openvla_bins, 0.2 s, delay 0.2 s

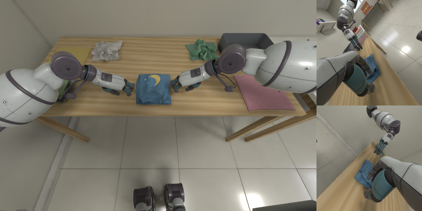R 126 -85 619, -9 26 96, -100 1 -9, 35, tips 21 30 153, 30 85 154, 6 86 154. L -182 -65 608, 6 26 96, -100 6 5, 34, tips 22 -31 153, 30 -85 155, 6 -85 155. Base. Head -6 60. Camera 1383, 0 -50 -86

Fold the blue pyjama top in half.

129 128 128 127 127 127 74 128 128 128 128 128 128 128 128 128 127 128 128 128 128 128 74 128 128 128 128 128 128 128 128 128 128 128 128 128 128
